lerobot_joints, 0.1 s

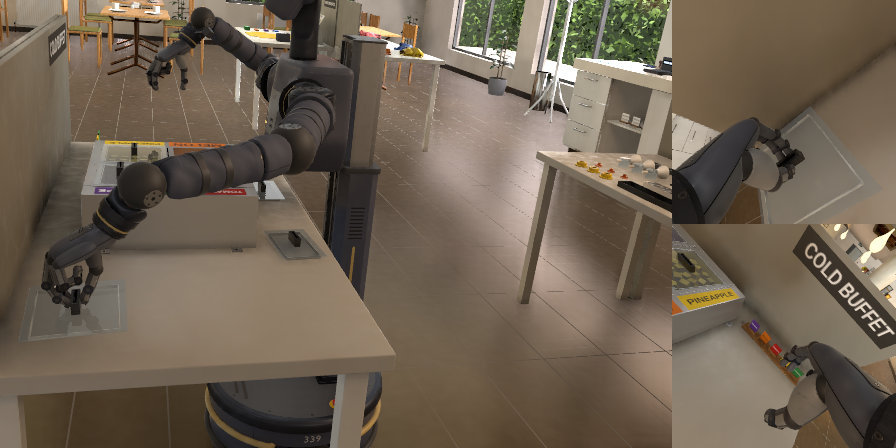R joints 117 99 -84 130 97 -82 18, 371 -370 219, 0 0 -100, 97 26 0, 68, tips 15 5 125, 24 88 125, 6 88 125, -10 40 66, -21 39 60. L joints 84 74 -89 46 112 -54 -35, 549 686 50, 0 0 -100, -100 -1 0, 9, tips 15 -35 124, 24 -59 125, 7 -59 125, -10 -40 60, -21 -40 54. Torso joints 594. Base. Camera 438 1744 576, -27 -90 -34, -96 25 9
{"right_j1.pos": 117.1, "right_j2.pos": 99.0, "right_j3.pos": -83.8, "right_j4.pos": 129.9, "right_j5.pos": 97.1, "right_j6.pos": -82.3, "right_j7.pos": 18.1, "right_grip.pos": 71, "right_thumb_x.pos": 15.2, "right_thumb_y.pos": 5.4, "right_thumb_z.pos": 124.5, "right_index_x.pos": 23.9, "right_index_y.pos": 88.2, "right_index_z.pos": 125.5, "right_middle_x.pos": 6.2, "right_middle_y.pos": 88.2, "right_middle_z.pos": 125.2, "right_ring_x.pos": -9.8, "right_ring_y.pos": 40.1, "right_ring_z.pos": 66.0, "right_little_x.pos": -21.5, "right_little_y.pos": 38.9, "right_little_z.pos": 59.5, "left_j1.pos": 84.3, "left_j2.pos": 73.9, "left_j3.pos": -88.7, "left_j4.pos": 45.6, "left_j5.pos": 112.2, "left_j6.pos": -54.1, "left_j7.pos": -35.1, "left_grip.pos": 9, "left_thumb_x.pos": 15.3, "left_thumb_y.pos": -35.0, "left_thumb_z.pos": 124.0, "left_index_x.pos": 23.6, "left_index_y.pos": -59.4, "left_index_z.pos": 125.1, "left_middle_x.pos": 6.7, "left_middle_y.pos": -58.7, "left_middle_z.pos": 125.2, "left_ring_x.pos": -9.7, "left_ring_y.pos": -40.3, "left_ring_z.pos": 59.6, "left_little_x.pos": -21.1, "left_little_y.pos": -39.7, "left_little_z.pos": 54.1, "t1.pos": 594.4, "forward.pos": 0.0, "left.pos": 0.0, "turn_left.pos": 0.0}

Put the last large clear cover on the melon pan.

{"right_j1.pos": 117.1, "right_j2.pos": 99.0, "right_j3.pos": -83.8, "right_j4.pos": 129.9, "right_j5.pos": 97.1, "right_j6.pos": -82.3, "right_j7.pos": 18.1, "right_grip.pos": 70, "right_thumb_x.pos": 15.3, "right_thumb_y.pos": 5.5, "right_thumb_z.pos": 124.6, "right_index_x.pos": 23.7, "right_index_y.pos": 88.6, "right_index_z.pos": 125.5, "right_middle_x.pos": 6.2, "right_middle_y.pos": 88.2, "right_middle_z.pos": 125.6, "right_ring_x.pos": -9.8, "right_ring_y.pos": 40.1, "right_ring_z.pos": 65.2, "right_little_x.pos": -21.3, "right_little_y.pos": 38.9, "right_little_z.pos": 59.7, "left_j1.pos": 84.4, "left_j2.pos": 73.9, "left_j3.pos": -88.6, "left_j4.pos": 45.6, "left_j5.pos": 112.2, "left_j6.pos": -54.2, "left_j7.pos": -35.2, "left_grip.pos": 0, "left_thumb_x.pos": 16.3, "left_thumb_y.pos": -51.1, "left_thumb_z.pos": 118.1, "left_index_x.pos": 22.2, "left_index_y.pos": -51.6, "left_index_z.pos": 122.4, "left_middle_x.pos": 6.0, "left_middle_y.pos": -49.7, "left_middle_z.pos": 121.2, "left_ring_x.pos": -9.7, "left_ring_y.pos": -41.3, "left_ring_z.pos": 56.5, "left_little_x.pos": -21.1, "left_little_y.pos": -40.7, "left_little_z.pos": 52.1, "t1.pos": 594.4, "forward.pos": 0.0, "left.pos": 0.0, "turn_left.pos": 0.0}
